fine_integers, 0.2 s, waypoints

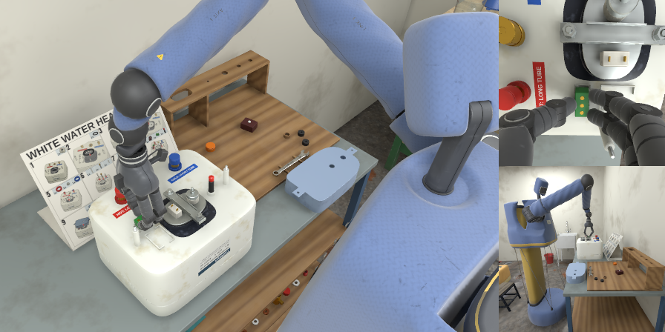R 577 187 238, -2 0 -100, -100 -3 2, 14, tips 0 -19 176, 15 18 178, -15 18 178. Base. Camera -84 528 1113, 50 -52 -70, -67 -74 7
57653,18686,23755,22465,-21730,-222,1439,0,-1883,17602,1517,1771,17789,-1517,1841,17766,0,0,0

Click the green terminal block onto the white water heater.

57624,18865,23766,22462,-21745,-210,26,0,-543,17091,1517,660,17369,-1517,769,17389,4,-5,0
